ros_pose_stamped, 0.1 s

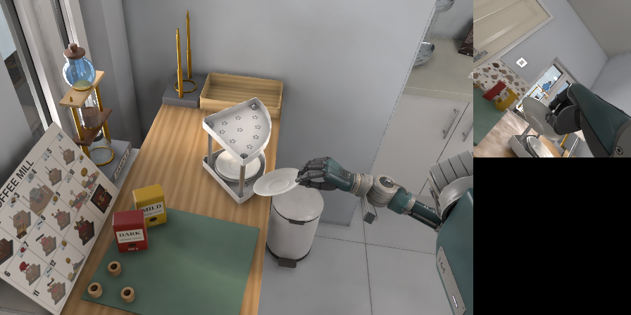R 339 -362 169, 86 -20 -47, 48 3 87, 0, tips 17 42 122, 20 54 125, 2 50 123, -12 48 120, -28 51 110. Base. Camera 527 436 993, 0 -73 -69, -100 -5 5
pose: {position: {x: 0.3393, y: -0.3617, z: 0.1687}, orientation: {x: 0.632, y: 0.579, z: 0.293, w: 0.424}}
gripper: {position: 0.0000}
thumb: {thumb_x: 0.0171, thumb_y: 0.0416, thumb_z: 0.1218}
index: {index_x: 0.0202, index_y: 0.0540, index_z: 0.1251}
middle: {middle_x: 0.0018, middle_y: 0.0498, middle_z: 0.1234}
ring: {ring_x: -0.0122, ring_y: 0.0481, ring_z: 0.1203}
little: {little_x: -0.0279, little_y: 0.0508, little_z: 0.1096}
base: {forward: 0.0000, left: 0.0000, turn_left: 0.000}

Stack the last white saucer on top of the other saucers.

pose: {position: {x: 0.3216, y: -0.4165, z: 0.1715}, orientation: {x: 0.628, y: 0.584, z: 0.272, w: 0.435}}
gripper: {position: 0.0002}
thumb: {thumb_x: 0.0136, thumb_y: 0.0681, thumb_z: 0.1078}
index: {index_x: 0.0193, index_y: 0.0297, index_z: 0.1119}
middle: {middle_x: 0.0048, middle_y: 0.0394, middle_z: 0.1169}
ring: {ring_x: -0.0121, ring_y: 0.0454, ring_z: 0.1192}
little: {little_x: -0.0278, little_y: 0.0512, little_z: 0.1096}
base: {forward: 0.0000, left: -0.0003, turn_left: 0.000}
